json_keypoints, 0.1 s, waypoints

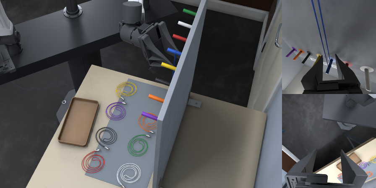R 269 -382 217, -5 1 -100, -6 100 1, 75. L 667 107 429, 89 33 33, -35 94 2, 39. Camera 1230 -278 1262, -50 25 -83, 44 90 0
{"right": {"points": [275.4, -382.6, 337.2, 272.0, -429.4, 217.0, 266.7, -334.6, 217.8]}, "left": {"points": [560.6, 68.4, 389.1, 656.6, 135.0, 429.2, 677.4, 79.8, 427.8]}}

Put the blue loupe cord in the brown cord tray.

{"right": {"points": [275.7, -382.3, 337.1, 271.8, -429.3, 217.0, 266.5, -334.5, 217.6]}, "left": {"points": [560.0, 69.2, 389.7, 659.4, 127.8, 429.3, 674.5, 87.0, 427.8]}}
